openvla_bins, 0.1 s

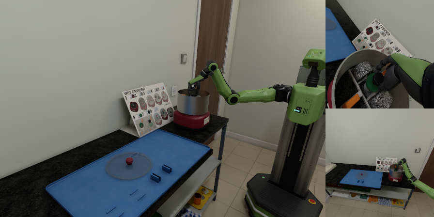R 211 -97 1350, -3 94 33, -99 -8 15, 13, tips 0 27 125, 29 65 125, 6 44 70, -10 41 62. Base. Camera 569, 3 -95 -33

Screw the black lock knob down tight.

128 128 128 128 128 128 5 130 128 127 126 128 128 128 128 128 128 128 128 128 128 128
